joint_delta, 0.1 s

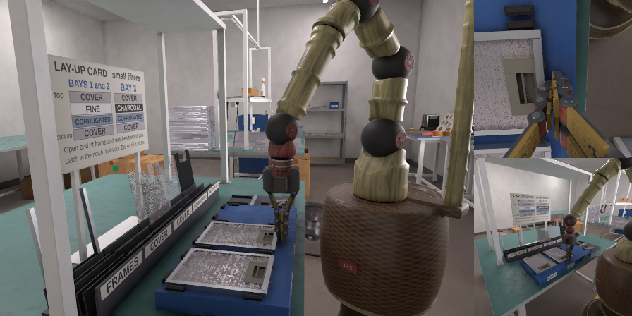R joints 10 -5 42 112 1 32 -49, 420 -66 810, -1 1 -100, -61 79 1, 0. Torso joints 108. Base. Camera 1003 460 1152, -63 -76 -17, -77 64 -2

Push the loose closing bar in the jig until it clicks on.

R498497501502492493509500 B500500500
